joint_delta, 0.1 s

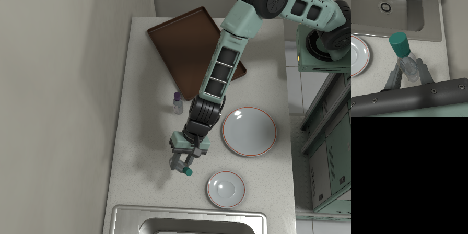R joints -17 44 32 99 128 -10 -22, 701 324 119, 32 50 -80, 88 14 45, 33. Torso joints 749. Camera 626 683 1285, 8 -41 -91, -100 -6 -6

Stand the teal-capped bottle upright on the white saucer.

R491486478550525596558496
